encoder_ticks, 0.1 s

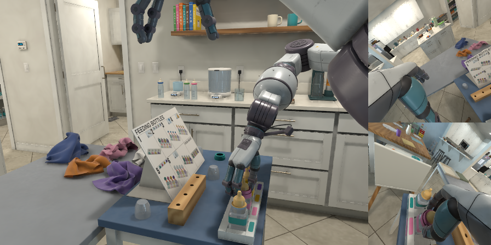R joints 123 47 -119 122 63 -34 31, 592 -46 103, -1 -1 -100, 54 84 -1, 47, tips 21 24 153, 30 90 154, 6 91 154. L joints 121 46 -57 104 72 -104 49, 715 213 568, 0 0 -100, -100 0 0, 119, tips 22 14 152, 30 -130 154, 6 -130 154. Torso joints 464. Base. Camera 529 785 535, 29 -93 -25, -96 -29 -2
3444,2579,695,3439,2760,1659,2405,47,21,24,153,30,90,154,6,91,154,3426,2576,1404,3229,2866,862,2607,119,22,14,152,30,-130,154,6,-130,154,464,0,0,2048

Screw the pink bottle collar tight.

3381,2586,762,3477,2594,1525,2659,32,23,46,149,29,76,151,6,84,153,3426,2575,1404,3229,2866,862,2606,119,22,14,152,30,-130,154,6,-130,154,464,0,0,2048
